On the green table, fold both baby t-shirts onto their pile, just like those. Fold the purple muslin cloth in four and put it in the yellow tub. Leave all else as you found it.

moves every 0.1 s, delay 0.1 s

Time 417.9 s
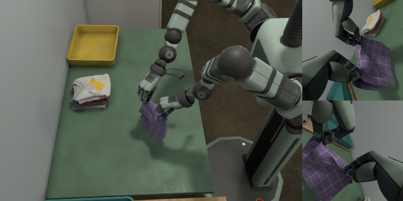C551 R491734443480596482435473429000t518538603i517550606m503544605r489541602e542643514 L507734424476596488595521477000t514470605i516458605m504460606r489462602e551634391

R502497515499515502500 L492497508499515502500
R502497515499515501500 L492497508499515501500
R502498515499515501500 L491497509499515501500e499509471
R502498515500515501500 L491497509499515502500
R502499515500515501500 L491498509500516502500
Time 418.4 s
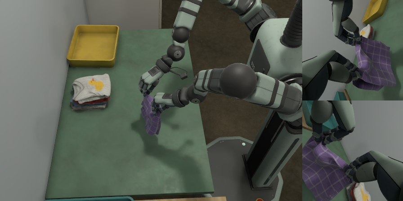C551 R492733451474596486420471448000t518538603i517550606m503544605r489541602e544641514 L502733429472596493586522455000t514470605i516458605m504460606r489462602e551637380

R503498514500514501500 L492498509500515501500
R503498512500512501500 L493498508500512501500
R502499510500509501500 L495499506499509501500
R501500507500506501500 L497500505499507501500
R501499504
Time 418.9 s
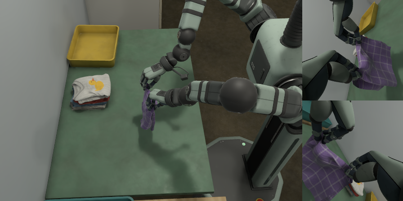C551 R492732457470595492411469466000t518537603i517550606m503544605r489541602e545638511 L498733433469595499574524437000t514470605i516458605m504460606r489462602e551640372

R502499501500501500500
hold
hold
hold
hold
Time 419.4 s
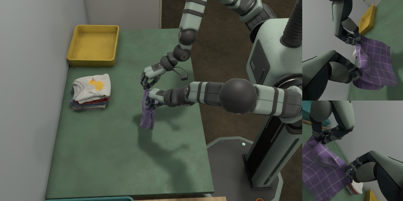C551 R492732458470595493410469468000t518537603i517550606m503544605r489541602e545638510 L497733433468595499572524435000t514470605i516458605m504460606r489462602e550641372

hold
R501500501 L501500501
hold
hold
R501499500 L502499500
